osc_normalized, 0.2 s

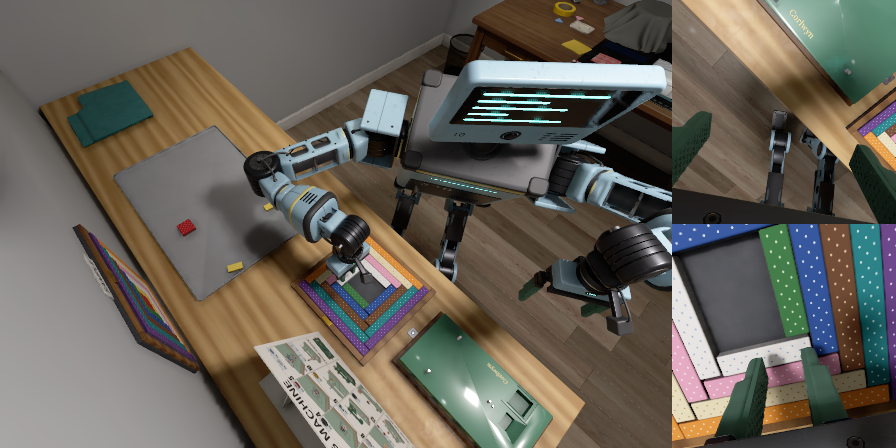R 425 -244 59, 0 1 -100, 84 -54 0, 28. L 479 182 295, 0 0 -100, 0 -100 0, 110. Base. Camera 825 -191 948, -52 -12 -85, -26 96 3

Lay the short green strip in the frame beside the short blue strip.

[-0.170, -0.242, 0.015, -0.005, 0.004, -0.023, 0.50, 0.000, 0.000, 0.000, 0.000, 0.000, 0.000, -1.00, 0.000, 0.000, 0.000]
